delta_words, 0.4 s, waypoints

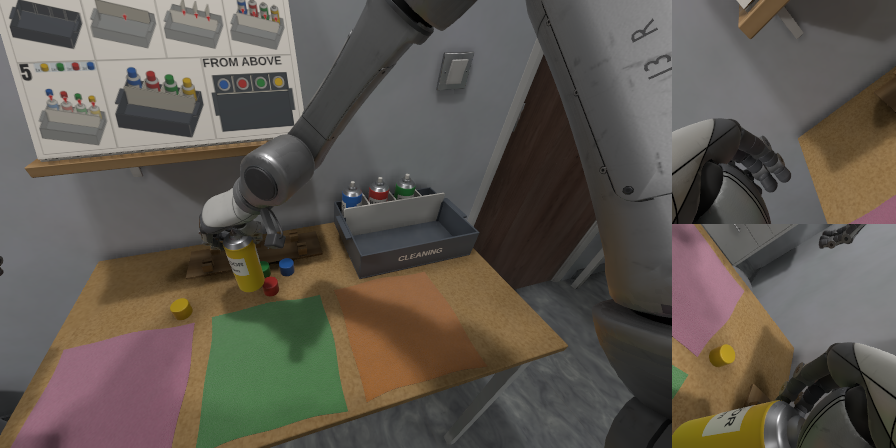R -192 360 404, -3 90 44, -100 -1 -5, 48, tips 13 19 134, 26 85 136, 6 82 136, -12 76 131. L -494 298 230, -12 99 -6, 40 -1 -92, 69, tips 12 -8 134, 25 -93 135, 6 -93 135, -11 -94 131. Base. Head -15 38. Camera 547, 0 62 79, 100 0 0

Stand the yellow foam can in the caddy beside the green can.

R right 61 up 16 near 7 ccw 1 close 15t504537489i497474494m501487497r500500500 L right 0 open 1t500500500i500500500m500500500r500500500 B500500500
